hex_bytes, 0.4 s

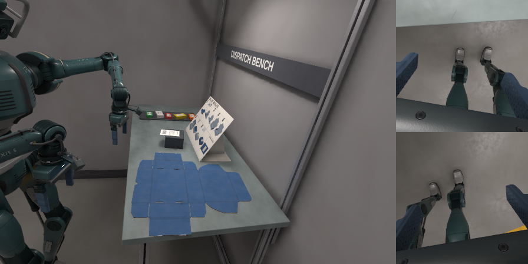R -365 505 520, -1 100 -2, -3 -2 -100, 110. L -308 494 921, 0 100 1, -5 1 -100, 110. Base. Camera 648, 6 41 91, 99 -14 0

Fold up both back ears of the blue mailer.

800800800800800800000800800800800800800000B3E77B8DC
